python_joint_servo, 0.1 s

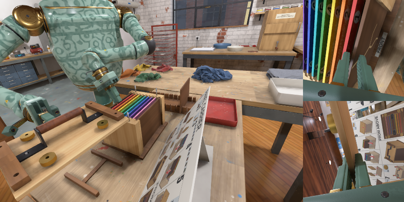R joints 21 57 -53 101 -70 -33 52, 530 -284 230, 96 29 0, 0 0 -100, 8. L joints 64 -1 -94 95 85 -131 77, 383 -39 168, 43 20 -88, -80 -38 -47, 15. Torso joints 516. Base. Camera 962 -253 457, -73 51 -46, 60 80 -7
right.servo_j([0.358, 0.995, -0.928, 1.759, -1.228, -0.582, 0.915])
right.gripper.move(0.008)
left.servo_j([1.110, -0.013, -1.644, 1.663, 1.483, -2.281, 1.346])
left.gripper.move(0.015)
torso.move(0.516)
base.move(0.000, 0.000, 0.000)

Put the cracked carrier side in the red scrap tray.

right.servo_j([0.354, 0.991, -0.925, 1.757, -1.253, -0.595, 0.939])
right.gripper.move(0.000)
left.servo_j([1.103, -0.010, -1.639, 1.662, 1.484, -2.269, 1.335])
